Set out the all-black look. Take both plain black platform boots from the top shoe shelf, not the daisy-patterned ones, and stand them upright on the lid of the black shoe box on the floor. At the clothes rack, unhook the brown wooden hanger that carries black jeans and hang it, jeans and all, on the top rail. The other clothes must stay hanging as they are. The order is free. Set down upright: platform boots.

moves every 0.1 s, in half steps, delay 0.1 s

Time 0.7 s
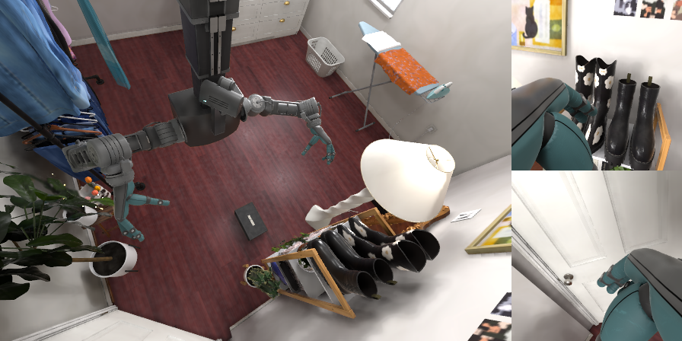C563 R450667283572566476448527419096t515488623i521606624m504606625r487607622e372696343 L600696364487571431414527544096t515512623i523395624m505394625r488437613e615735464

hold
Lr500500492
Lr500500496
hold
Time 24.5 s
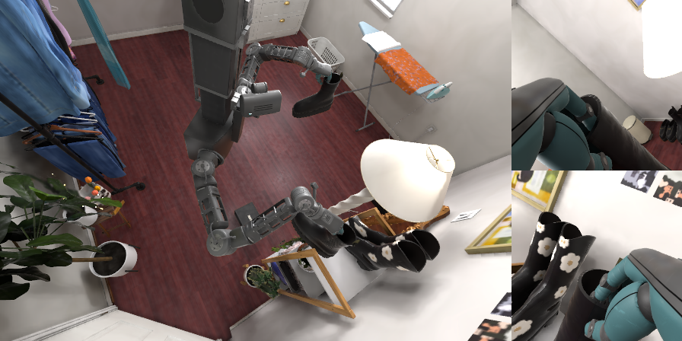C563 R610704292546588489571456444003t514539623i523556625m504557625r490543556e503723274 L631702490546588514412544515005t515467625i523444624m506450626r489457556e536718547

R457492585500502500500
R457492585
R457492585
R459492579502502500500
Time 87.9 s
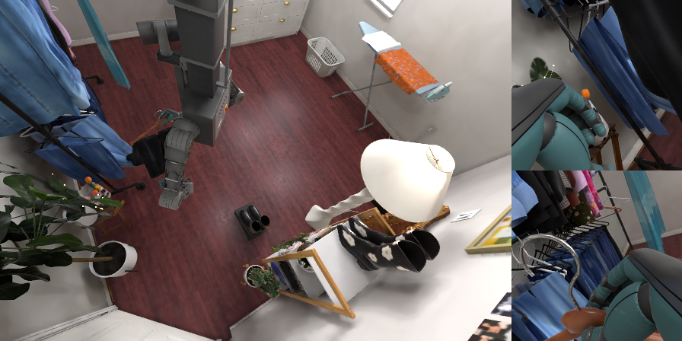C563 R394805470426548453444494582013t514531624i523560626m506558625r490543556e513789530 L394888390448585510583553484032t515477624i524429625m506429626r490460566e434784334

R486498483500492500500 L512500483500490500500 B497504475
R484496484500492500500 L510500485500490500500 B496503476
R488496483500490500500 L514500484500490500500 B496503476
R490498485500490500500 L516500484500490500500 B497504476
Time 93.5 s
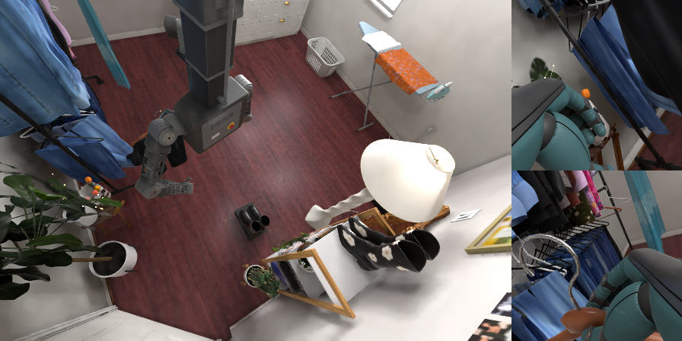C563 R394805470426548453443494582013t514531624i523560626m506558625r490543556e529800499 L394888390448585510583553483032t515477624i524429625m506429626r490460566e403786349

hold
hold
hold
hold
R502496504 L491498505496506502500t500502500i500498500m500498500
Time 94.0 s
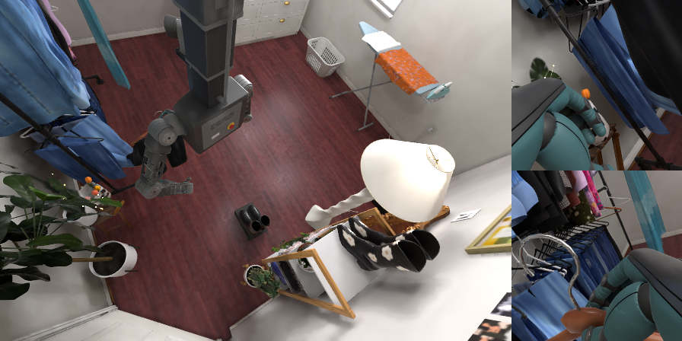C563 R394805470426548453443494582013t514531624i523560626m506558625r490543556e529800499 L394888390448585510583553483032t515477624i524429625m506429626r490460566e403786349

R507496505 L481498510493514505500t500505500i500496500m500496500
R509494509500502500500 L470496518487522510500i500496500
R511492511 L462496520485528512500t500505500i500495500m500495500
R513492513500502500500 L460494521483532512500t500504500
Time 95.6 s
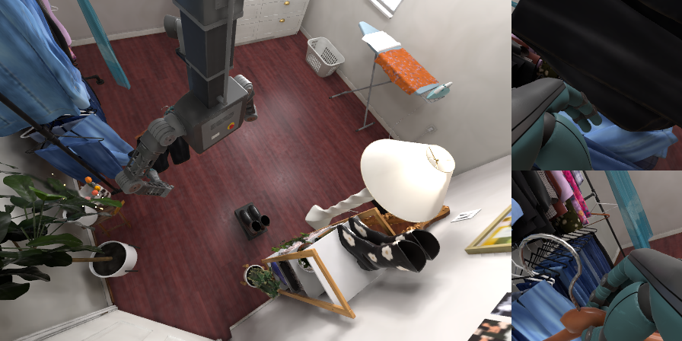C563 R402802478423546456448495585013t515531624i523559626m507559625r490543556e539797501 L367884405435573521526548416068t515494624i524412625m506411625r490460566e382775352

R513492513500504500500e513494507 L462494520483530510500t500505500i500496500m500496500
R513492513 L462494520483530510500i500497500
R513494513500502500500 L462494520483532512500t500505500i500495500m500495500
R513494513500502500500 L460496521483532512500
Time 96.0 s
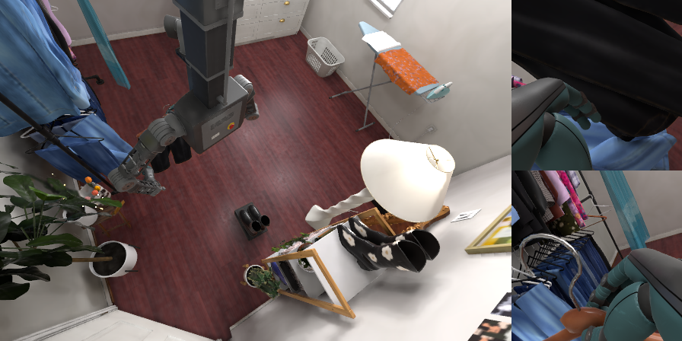C563 R405801480422546457449495586013t515531624i523559626m507559625r490543556e542796503 L358883410434570527499535406079t515500624i524406626m506406625r490460566e376770352

R513494513500504500500 L460496521483530512500t500505500i500495500m500495500
R513492513 L460494521483530512500
R513492513498502500500 L460494519483530512500t500503500i500497500m500496500
R511494511498502500500 L466496518485526510500m500498500
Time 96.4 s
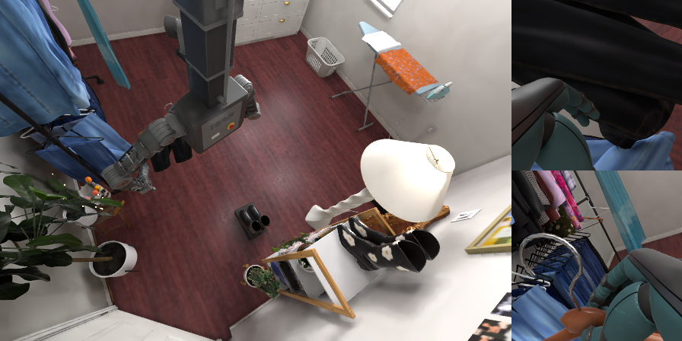C563 R407800482422546458451495587013t515531624i523559626m507559625r490543556e544794503 L351882414434568533477524406089t515505624i524401625m506402625r490460566e371766354

R509496509500502500500 L476496515489518505500
L489498507494510503500
hold
hold
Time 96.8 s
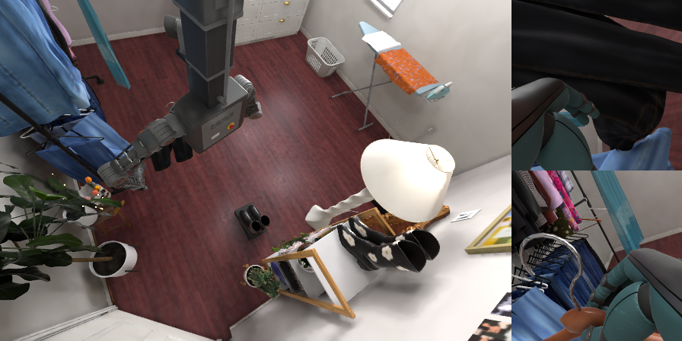C563 R409800484421545459452495587013t515531624i523559626m507559625r490543556e546793504 L345880417436567537460512409093t515507624i524399625m506399625r490460566e368763355

L500500502
hold
hold
hold
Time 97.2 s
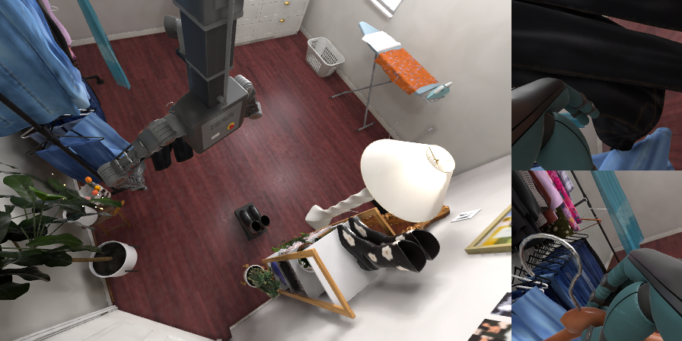C563 R409800484421545459452495587013t515531624i523559626m507559625r490543556e546794504 L344881417436567537460512409093t515507624i524399625m506399625r490460566e367763355

L500500502
hold
hold
hold
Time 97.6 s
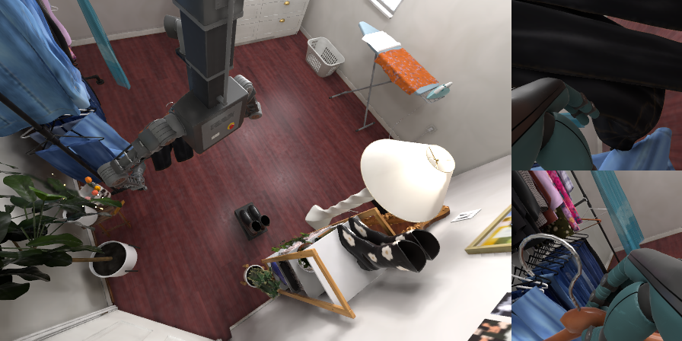C563 R409800484421545459452495587013t515531624i523559626m507559625r490543556e546794504 L344881417436567537460512409093t515507624i524399625m506399625r490460566e368763355

R502496502
R502494502 L500506502
Rt508531487i498483493m498484491e497514506 L500514502e495514507
Re493526511 L500524502e494522505
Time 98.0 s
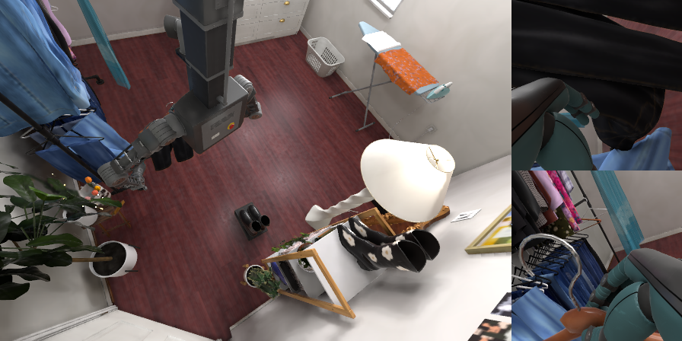C563 R409799484421545459452495587013t515531624i523559626m507559625r490543556e546794504 L344881417436567537460512409093t515507624i524399625m506399625r490460566e368763356

Re491534511 L498528500e498530500
R500494502e489536509 L500532498e500534498
Re487540510 L502536500e500538500
Re487542510 L500538502e500540500
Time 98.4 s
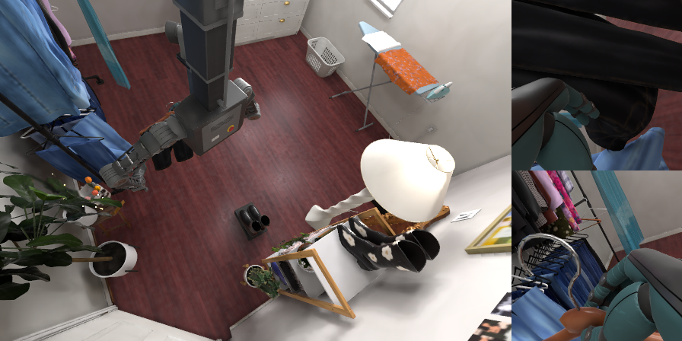C563 R409799484421546459451495587013t515531625i525559626m507558625r490543556e545800506 L344886417436567538460512409093t515507624i524399625m506399625r490460566e367769356

Re485540510 L498538502e500538500
Re485538508 L500536500e500536500
Re487532506 L500530500e500530500
R500498502e491526505 L500522502e500524500
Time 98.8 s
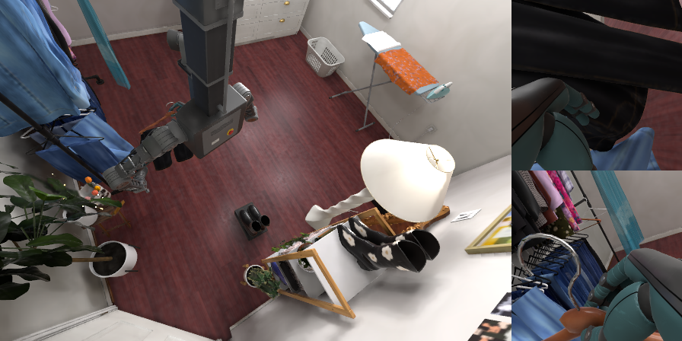C563 R409799484421546459451495587013t515531625i525559626m507558625r490543556e542809508 L344895417436567537460512409093t515507624i524399625m506399625r490460566e367777356

Re494516503 L500516502e500516500
hold
hold
hold
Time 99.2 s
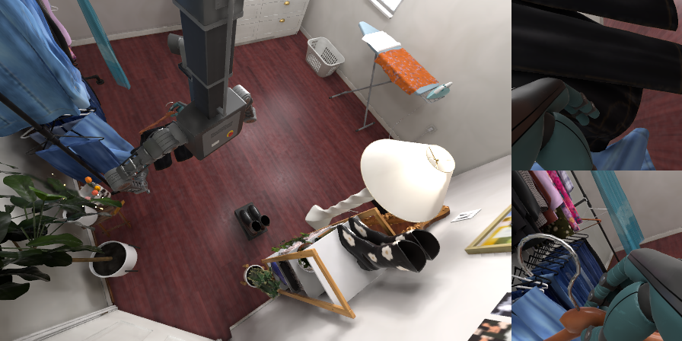C563 R409799484421546459451495587013t515531625i525559626m507558625r490543556e540812508 L344899417436567537460512409093t515507624i524399625m506399625r490460566e367781356

hold
hold
hold
hold
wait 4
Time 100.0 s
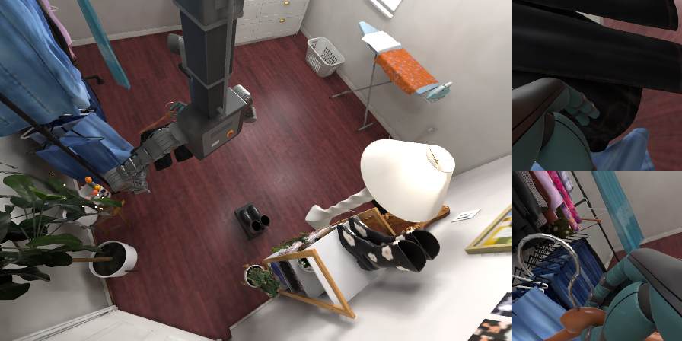C563 R409799484421546459451495587013t515531625i525559626m507558625r490543556e540812508 L344899417436567537460512409093t515507624i524399625m506399625r490460566e367781356

hold
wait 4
L498498502502498498500
L495488509503496494500
L488472517505490489500
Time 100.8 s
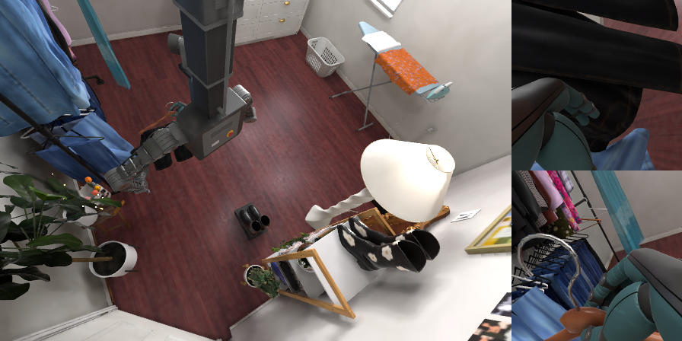C563 R409799484421546459451495587013t515531625i525559626m507558625r490543556e540812508 L344899417436567537460513409093t515507624i524399625m506399625r490460566e367781356

L479456529506484483500
L474444535507480477500
L472440539509480475500
L472440541511478475500
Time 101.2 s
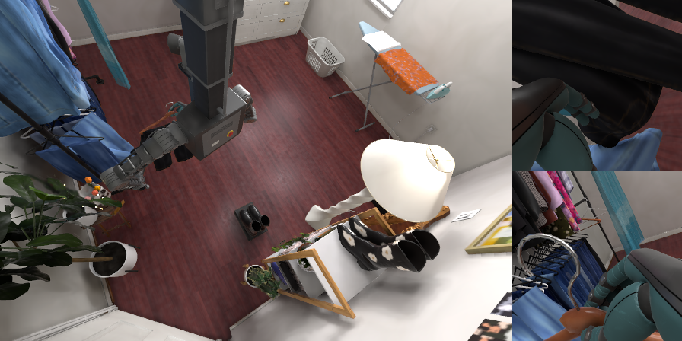C563 R409799484421546459451495587013t515531625i525559626m507558625r490543556e540812508 L341890422441573534472521406093t515507624i524399625m506399625r490460566e365775354

L471446544511478475500
L469452550509478475500
L466462558509478475500
L463470567509478475500
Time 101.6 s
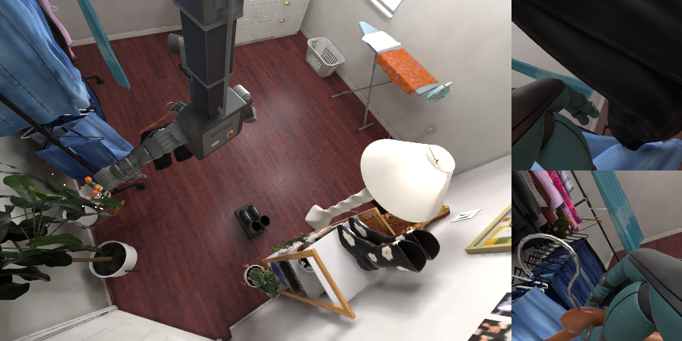C563 R409799484421546459451495587013t515531625i525559626m507558625r490543556e540812508 L335879432450581531493531405093t515507624i524399625m506399625r490460566e362768352

L460480575509480475500
L458488577509480477500
L465494566508482481500
Rt509531487 L475496547506486485500
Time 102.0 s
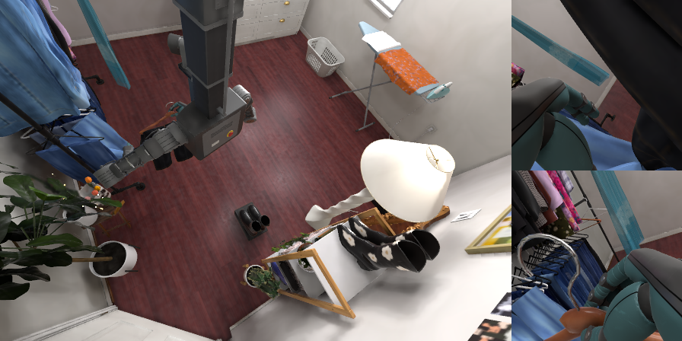C563 R409799484421546459451495587013t515531625i525559626m507558625r490543556e540812508 L327874447461587529513537408093t515507624i524399625m506399625r490460566e361770356

L487498526
hold
L500502500500500500500
L502500500
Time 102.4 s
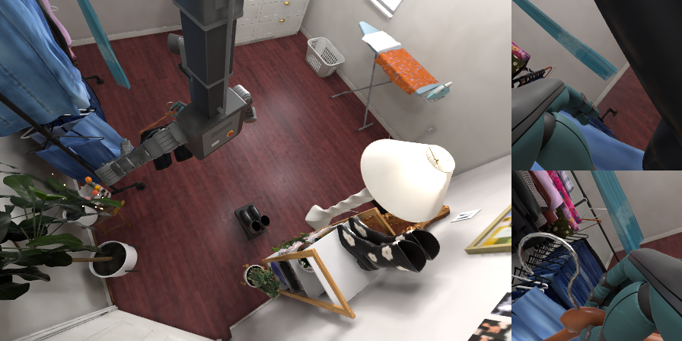C563 R409799484421546459451495587013t516531625i525559626m507558625r490543556e540812508 L324874453465589530522538410093t515507624i524399625m506399625r490460566e360772360

hold
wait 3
L500502500
hold
hold
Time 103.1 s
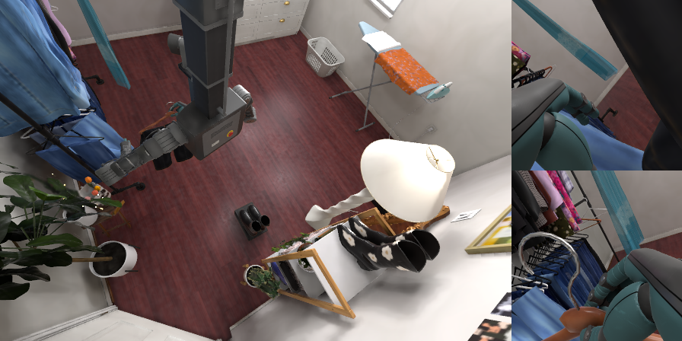C563 R409799484421546459451495587013t516531625i525559626m507558625r490543556e540812508 L324874453465589530522538410093t515507624i524399625m506399625r490460566e360772360

L500500500
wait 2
L502508504t500501500i500499500m500499500
Rt507531487m498485492 L507518509t500503500i500498500m500497500
L510528515
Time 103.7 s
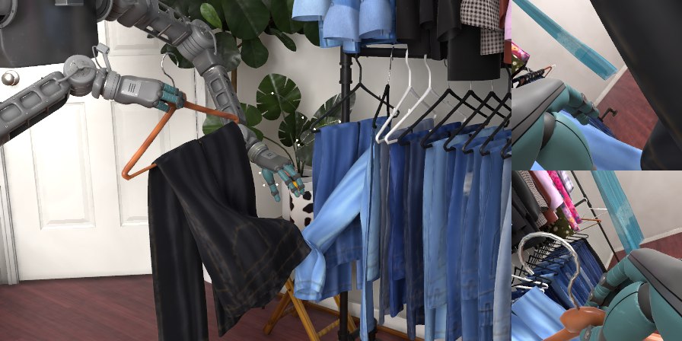C514 R451552635558546567577495436013t516531625i525559626m507558625r490543556e337564565 L518627695543589485447538576094t515508624i524398625m506399625r490460566e451525768

L497536481t500503499i500498499m500497500e510524476
L495540478m500498500
L498538477t500502499i500496499m500497500
R499496498 L499540481m500498500
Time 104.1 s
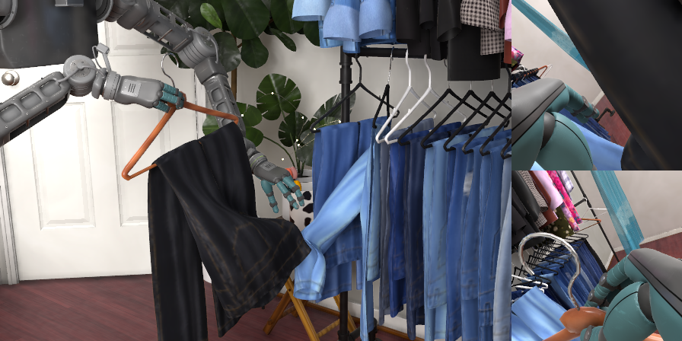C514 R451552635558546567577495436013t516531625i525559626m507558625r490543556e337565565 L517635690543589485447538576096t515511623i524399626m506395625r490460566e453530764

L500540484
L503538488
L507536489
L510534492
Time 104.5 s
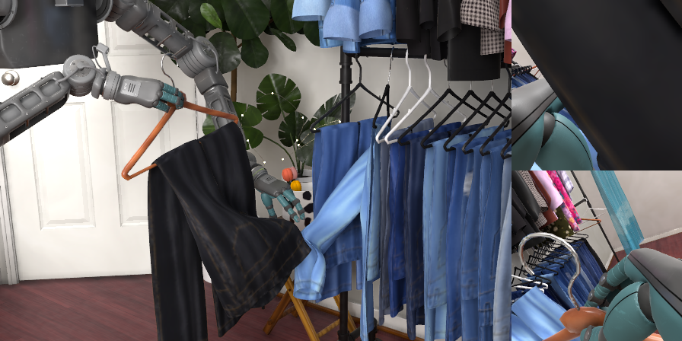C514 R450552635558546567577495436013t516531625i525559626m507558625r490543556e337565565 L518643687543589485447538576096t515512623i524396625m506394625r490460566e453537757

L510534492
L510534494
L510534494
L512534493
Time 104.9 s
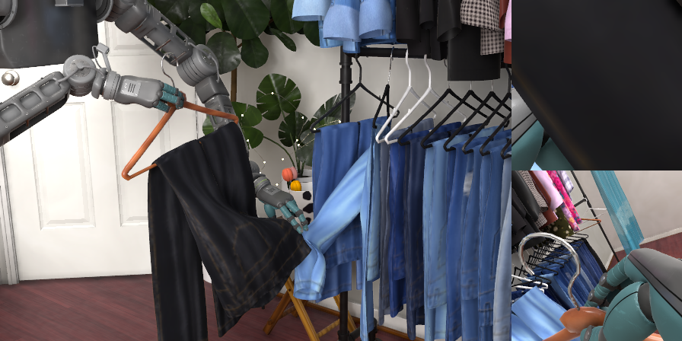C514 R450552635558546567577495436013t516531625i525559626m507558625r490543556e337565565 L519650686543589485447538576096t515512623i524396625m506394625r490460566e453542751

L512532493
L508528494
Rm498486493 L505520497
L502512499
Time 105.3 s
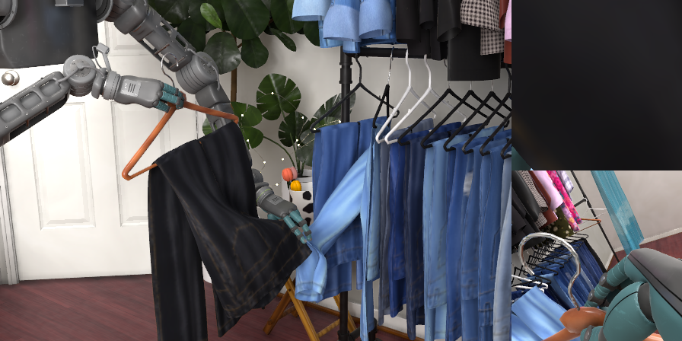C514 R451552635558546567577495436013t516531625i525559626m507558625r490543556e337565565 L522657684543589485447538576096t515512623i524396625m506394625r490460566e454547743

hold
Ri496482492m501488494
Lt500490502i500505501m500505500
Lt500489502i500505501
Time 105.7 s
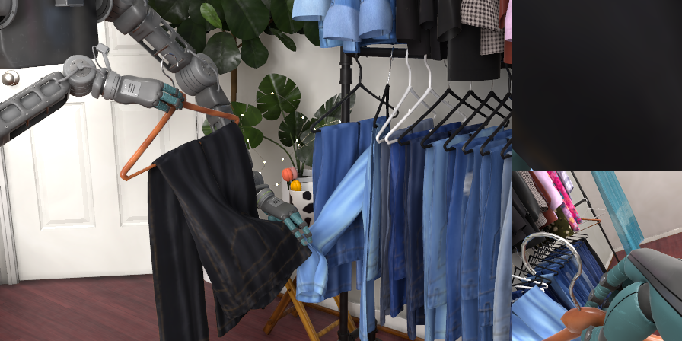C514 R451552635558546567577495436013t515531625i524560626m504558625r490543556e337565565 L522658684543589485447538576096t515512623i524396625m506394625r490460566e454548741

hold
Lt500495500m500505500
Lt500496500
Lt500496500i500496498m500505500
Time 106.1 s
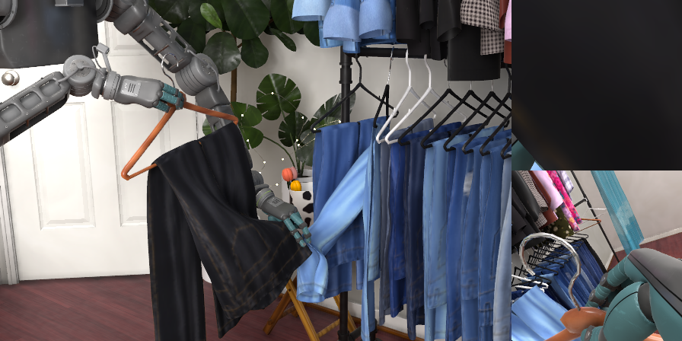C514 R450552635558546567577495436013t515531625i524560626m506558625r490543556e337565565 L522658685543589485447538576083t515500625i523405627m506401625r490460566e454548741

Lt500495500i500491498m500505500
Lm500505500
Lt500496500m500505500
Lt500496500m500505500
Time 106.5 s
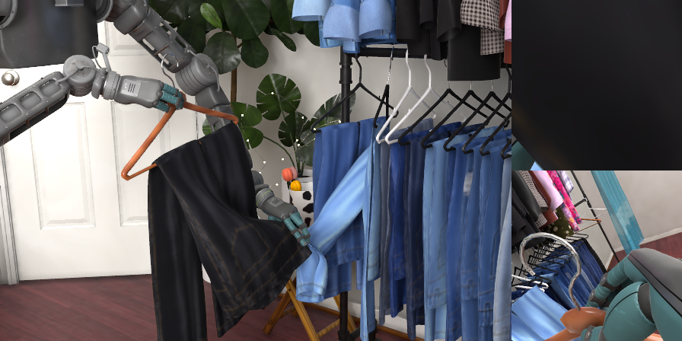C514 R450552635558546567577495436013t515531625i524560626m506558625r490543556e337565565 L522658685543589485447538576077t515495624i523399626m506407625r490460566e454548741

Lt500496500m500505500
Rt507531487m500487493 Lt500496500m500505500
Lt500497500m500505500
Lt500497500m500505500
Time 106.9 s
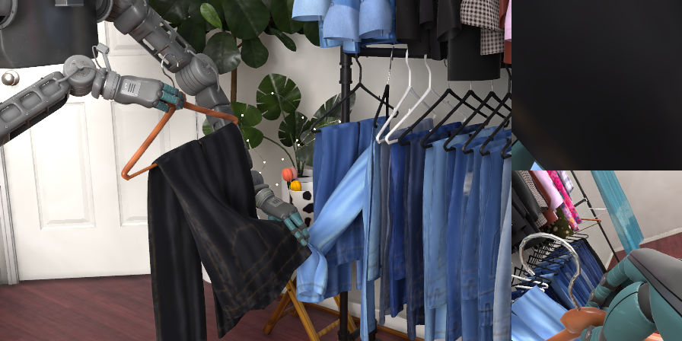C514 R450552635558546567577495436013t515531625i524559626m506558625r490543556e337565565 L522658685543589485447538576070t515491625i523398626m506413625r490460566e454548741

Lt500497500m500505500
Lt500497500m500505500
Lt500497500m500505500
Lt500497500m500505500
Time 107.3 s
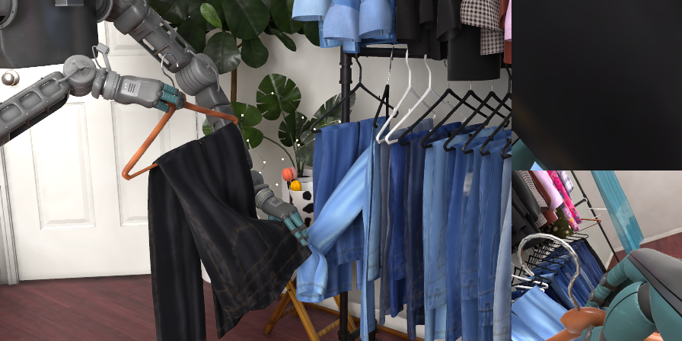C514 R450552635558546567577495436013t515531625i524559626m507558625r490543556e337565565 L522658685543589485447538576064t515488625i523398625m506419625r490460566e454548741

Lm500505500
Lt500502500m500505500
Lm500505500
Lm500505500
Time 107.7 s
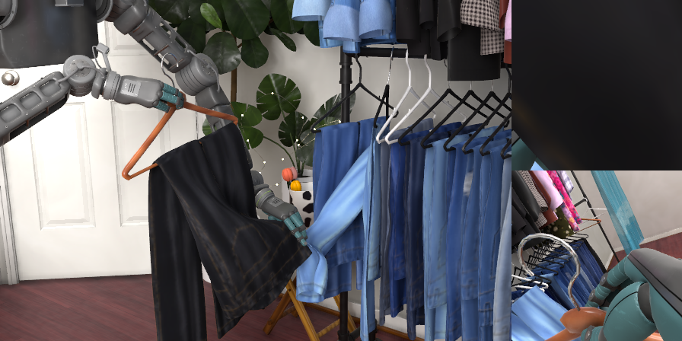C514 R450552635558546567577495436013t515531625i524559626m507558625r490543556e337565565 L522658685543589485447538576060t515487625i523398625m506425625r490460566e454548741

Lm500505500
Lt500501500m500505500
Lm500505500
Lm500505500
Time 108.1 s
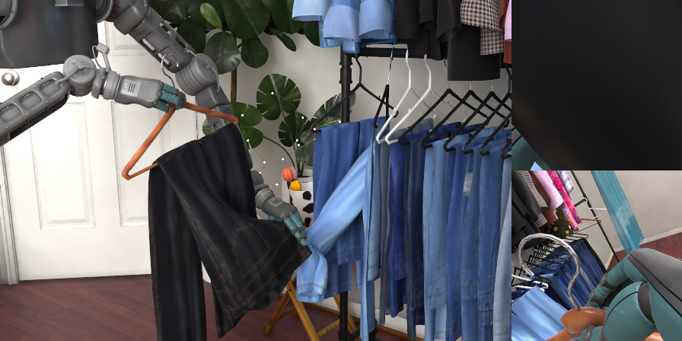C514 R450552635558546567577495436013t515531625i524559626m507558625r490543556e337565565 L522658685543589485447538576059t515488625i523398625m506432626r490460566e454548741

Lm500505500
Lm500505500
Lm500506500
Lm500506500
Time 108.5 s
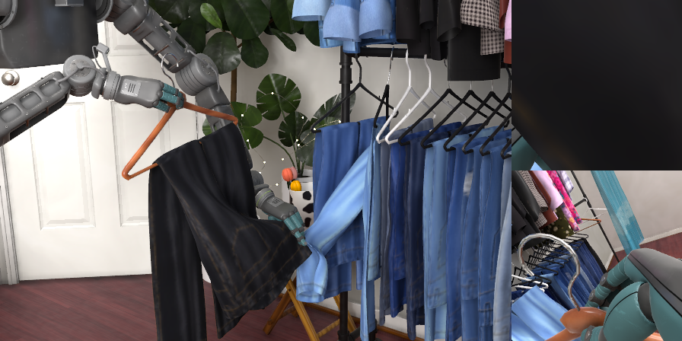C514 R450552635558546567577495436013t515531625i524559626m507558625r490543556e337565565 L522658685543589485447538576056t515489625i523398625m506438626r490460566e454548741

Lm500506500
Lm500506500
Lm500506500
Lm500506500
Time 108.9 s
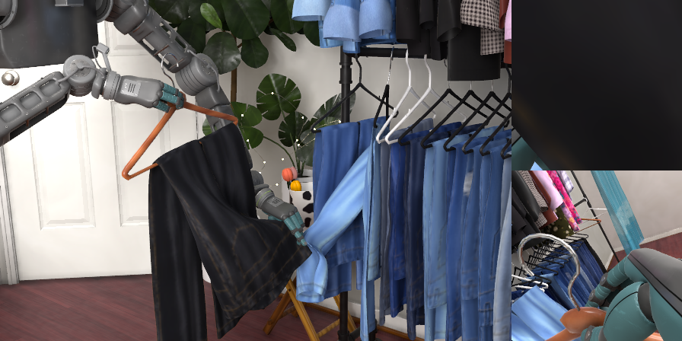C514 R450552635558546567577495436013t515531625i524559626m507558625r490543556e337565565 L522658685543589485447538576052t515489625i523398625m506445626r490460566e454548741

Lm500506500
Lt500499500m500502499
L500500500t501487498i500505501m499506496r500500498
Lt502474496i500512503m499510493r500500497
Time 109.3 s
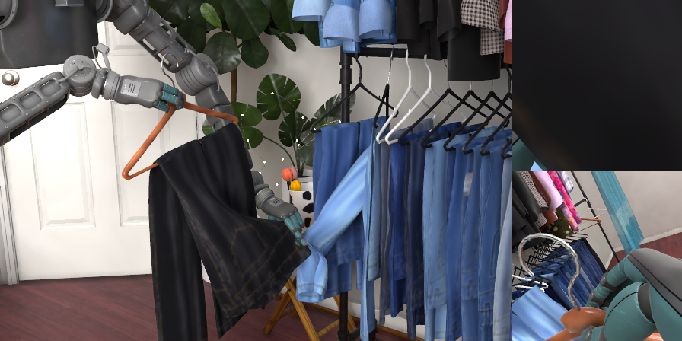C514 R451552635558546567577495436013t515531625i524559626m507558625r490543556e337565565 L522658684543589485447538576049t515488624i523398626m506450626r490460566e454548741

Lt503468492i500516503m499514492
Lt502475493i500512501m499512494r500500497
Li499509499m498512495r500500497
Lt501482494i500506498m499512494
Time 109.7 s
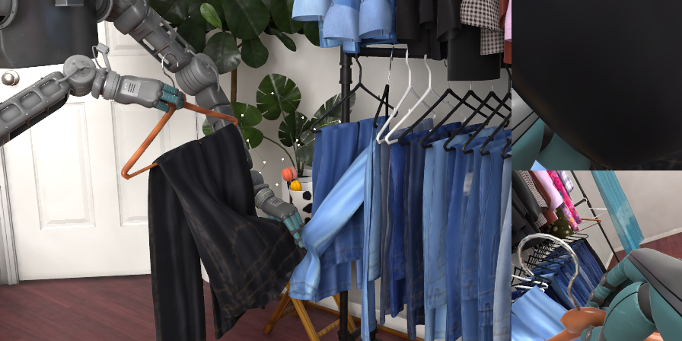C514 R451552635558546567577495436013t515531625i524559626m507558625r490543556e337565565 L522658685543589485447538576017t517468622i523416629m505456623r490460562e454548741

Lt500482493i500504498r500499497
Lt500480492i500504498r500499497
Lt500474490i500509497
Lr500499498
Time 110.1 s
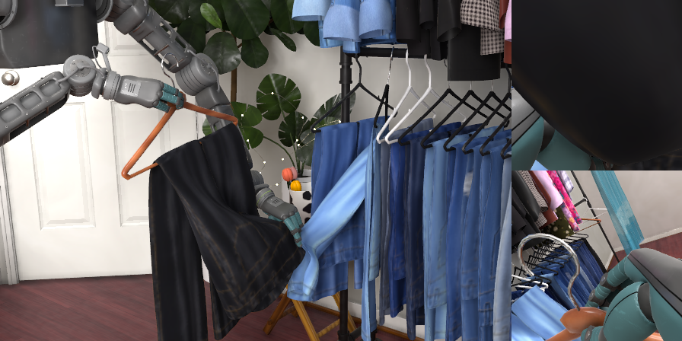C514 R451552635558546567577495436013t515531625i524559626m507558625r490543556e337565565 L522658685543589485447538576012t518466622i523423626m506455624r490459558e454548741

Lr500499498
Lt500477491
Li500501500r500499499
L501500498500500500500t499478490
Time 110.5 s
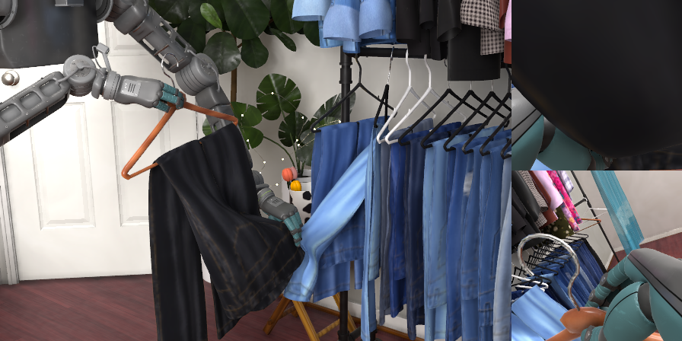C514 R451552635558546567577495436013t515531625i524559626m507558625r490543556e337565565 L522658685543589485447538576006t519462622i523430624m506453625r490458556e454548741

Lt499478490i500502500
Lt499478490
hold
Lt499478490m498516490
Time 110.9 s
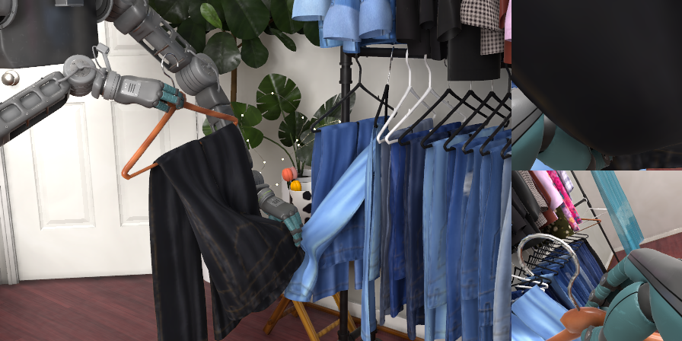C514 R451552635558546567577495436013t515531625i524559626m507558625r490543556e337565565 L522658685543589485448538576004t520460622i523432624m506452626r490457556e454548741

hold
Lt499478490
hold
hold
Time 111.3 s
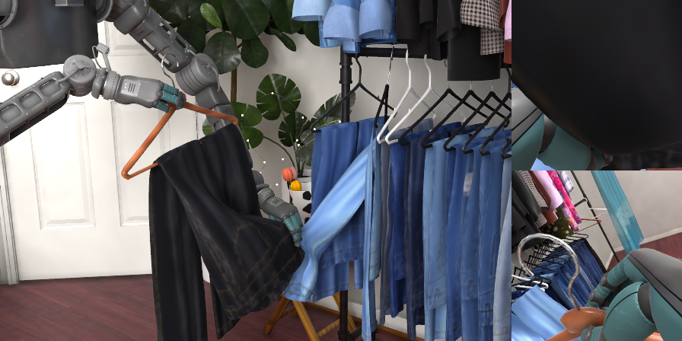C514 R451552635558546567577495436013t515531625i524559626m507558625r490543556e337565565 L522658685543589485448538576003t520460622i523432624m506452626r490457556e454548741

Rt506531487m499486492 Li500501500
hold
hold
hold
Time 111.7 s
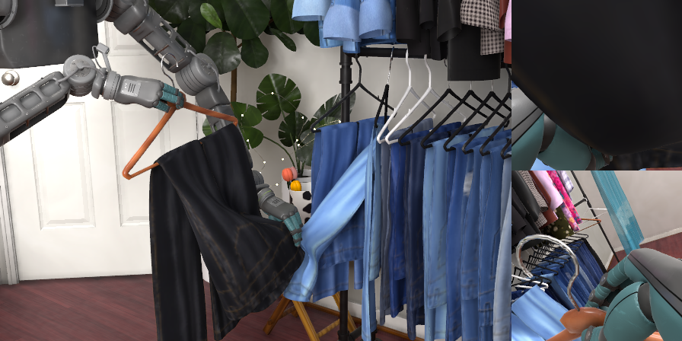C514 R451552635558546567577495436013t515531625i524559626m507558625r490543556e337565565 L522658685543589485448538576003t520460622i523432624m506451626r490457556e454548741

hold
hold
hold
hold
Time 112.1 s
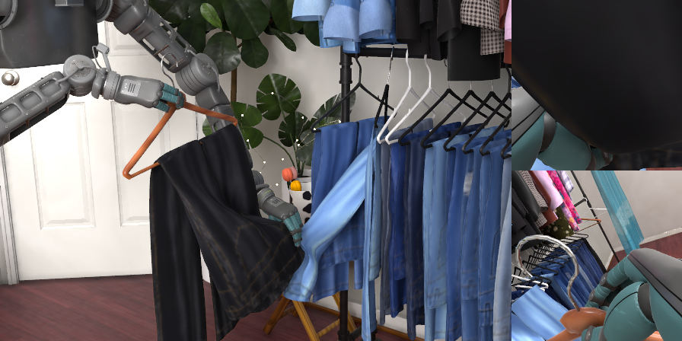C514 R450552635558546567577495436013t515531624i524559626m508559625r490543556e337565565 L522658685543589485448538576003t520460622i523433624m506451626r490457556e454548741

hold
hold
hold
hold
